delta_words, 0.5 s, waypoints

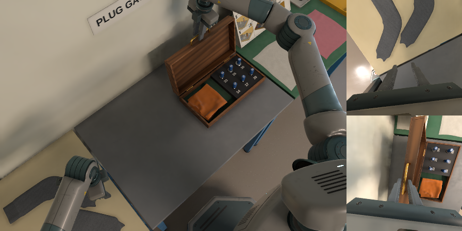R 82 919 847, -8 99 9, 65 12 -75, 23. L -285 1018 202, 1 100 -1, -37 1 93, 50. Base. Camera 1176, -3 90 44, 100 3 0

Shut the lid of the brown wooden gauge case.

R away 1 tipaway 0 close 7 L right 0 tipaway 0 B500500500
